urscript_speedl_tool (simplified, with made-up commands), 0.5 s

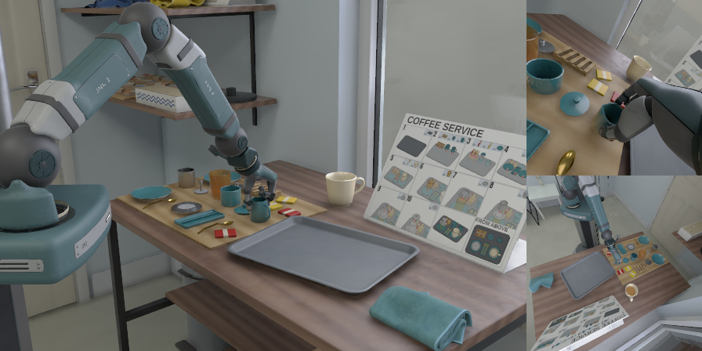R -24 532 1490, -12 98 17, 82 0 58, 25, tips 15 19 124, 15 74 125, 6 44 68. Base. Camera 586, -1 29 96, 100 2 0

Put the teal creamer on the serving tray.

speedl(in_tool([-0.131, 0.040, -0.093, -0.05, -0.02, 0.20]), a=5)
rq_move(228)
set_thumb([0.000, 0.000, 0.000])
set_index([0.000, 0.000, 0.000])
set_middle([0.000, 0.000, -0.005])
set_base([0.000, 0.000, 0.000])
